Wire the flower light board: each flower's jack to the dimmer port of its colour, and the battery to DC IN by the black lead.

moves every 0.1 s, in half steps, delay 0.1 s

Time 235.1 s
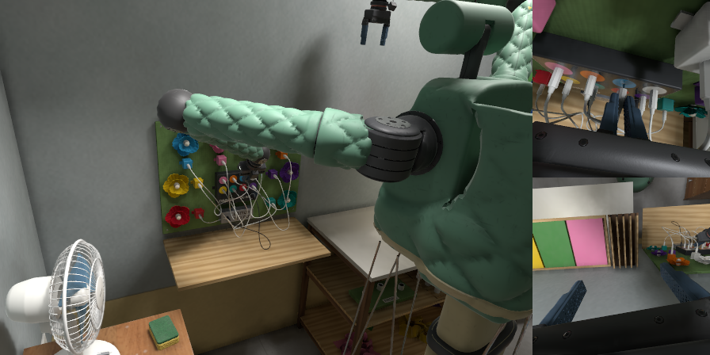C523 R611509643500600500417500445110e727466589 L484657615474578557591500541010e445553486

L493498512
L491498516
L491498518
L492498514
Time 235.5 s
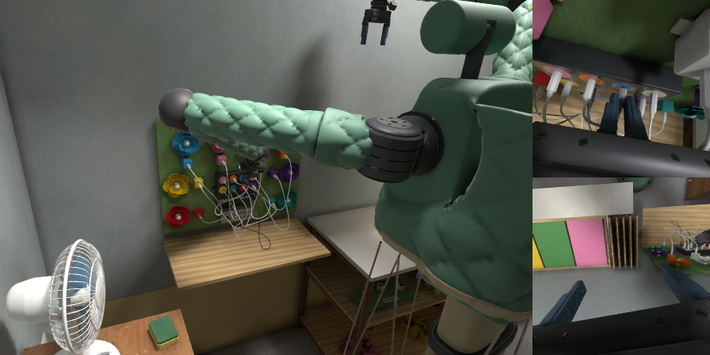C523 R611509642500600500417500445110e727466589 L484656617475578557591500541010e445553487

hold
hold
hold
L496498503
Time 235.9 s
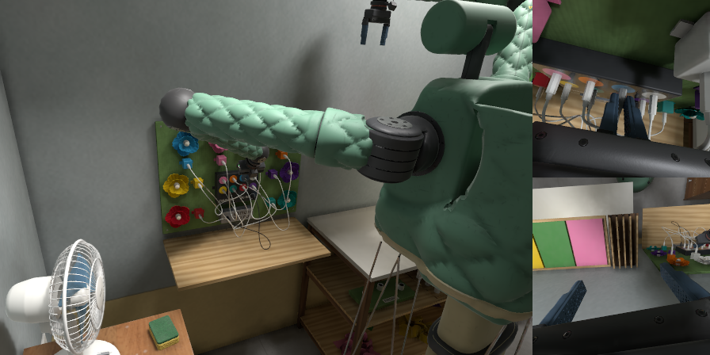C523 R611509642500600500417500445110e726466590 L484656617475579556591500541010e445553488

L501498494
L502498492
hold
hold
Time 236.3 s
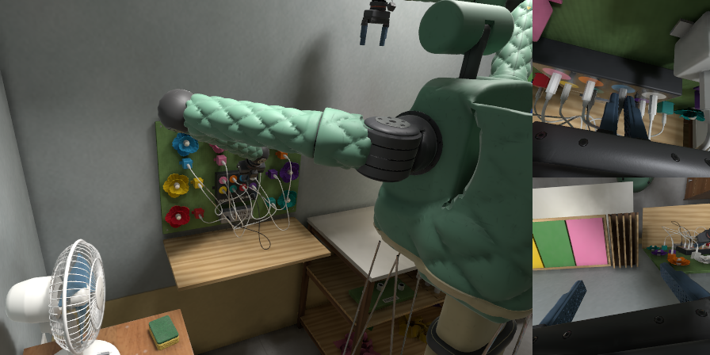C523 R611510644500600500417500445110e727466589 L484657617474578557591500541010e445553486

L501494494
hold
hold
hold
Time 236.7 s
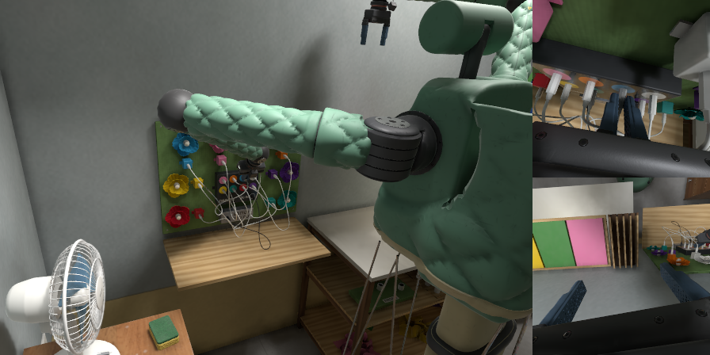C523 R611509643500600500417500445110e727466589 L484656617474578558591500541010e445553486

L502496492500500500512
hold
hold
L500496496
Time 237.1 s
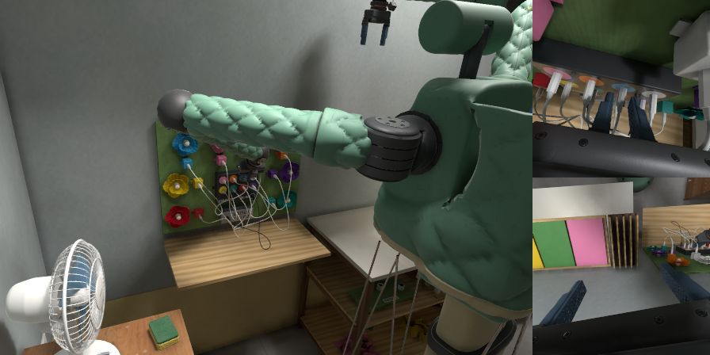C523 R611509643500600500417500445110e727466589 L484656616475578558591500541022e445553486

hold
L505496487
L512492473
L525482445496498498500
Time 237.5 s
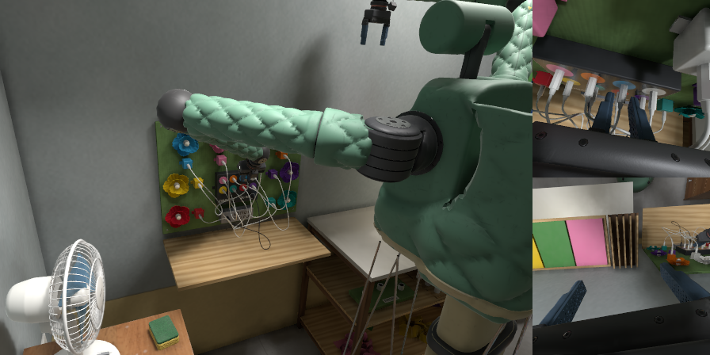C523 R611510643500600500417500445110e727466589 L484656614474578558591500541022e444553485

L535472419491498495528
L541468397481500492500
L546466384473500488500e495450463
L547470382466500484500e497446467
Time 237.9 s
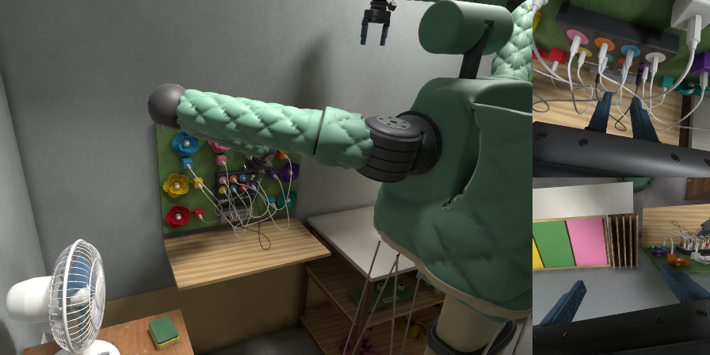C523 R611509642500600500417500445110e727466589 L492650596478584549591500541039e442549476

L544474388462500482500e498454470
L538476404467500485500e501466478
L530478423478500490500e500478479
L522484442488500493500e499490481
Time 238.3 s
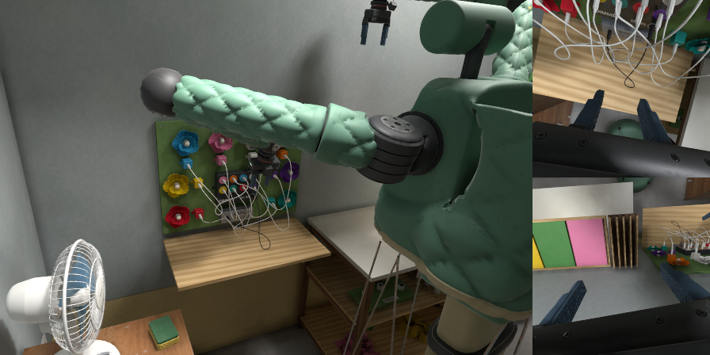C523 R611509642500600500417500445110e727466589 L500645576486594530591500542050e441538467

L514488462
L509492480
hold
hold
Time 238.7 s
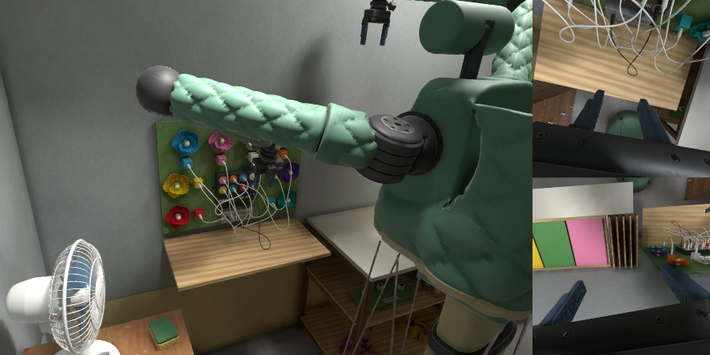C523 R611509643500600500417500445110e727466589 L503643567489596525591499542050e440537462

hold
hold
hold
hold
L502496496
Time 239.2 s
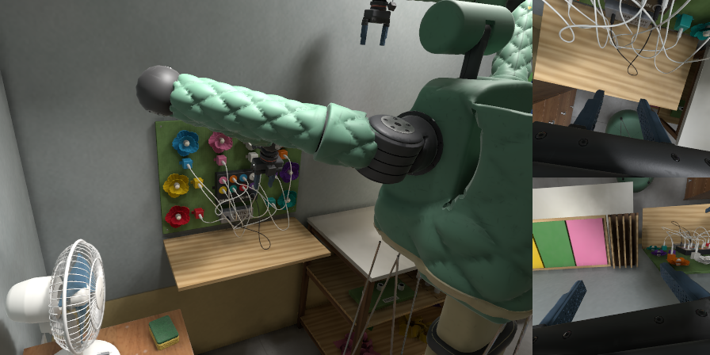C523 R611509643500600500417500445110e727466589 L503643567489596524591500542050e440537462

hold
hold
hold
hold
hold
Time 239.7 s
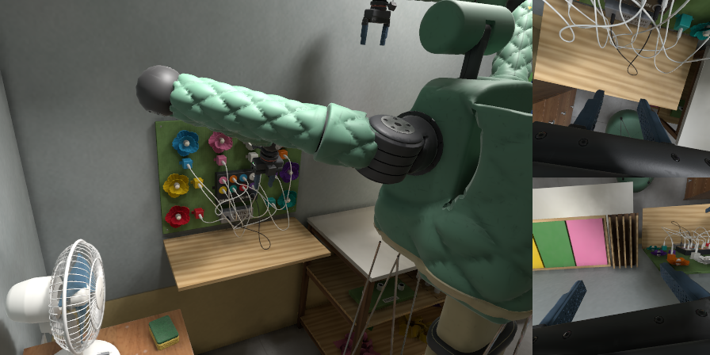C523 R611509642500600500417500445110e727466589 L504643567489596525591500542050e440537462

hold
hold
hold
hold
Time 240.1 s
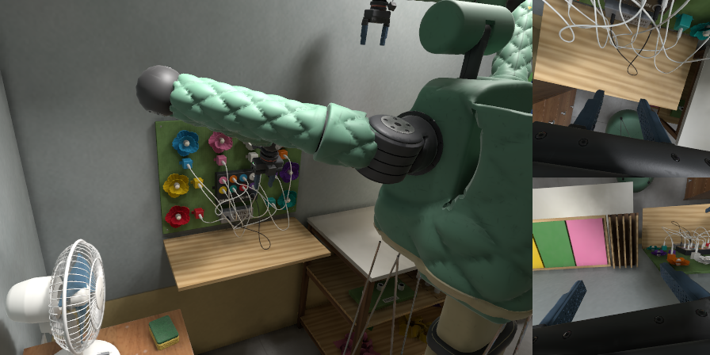C523 R611509643500600500417500445110e727466589 L504643567489596525591500542050e440537462

done
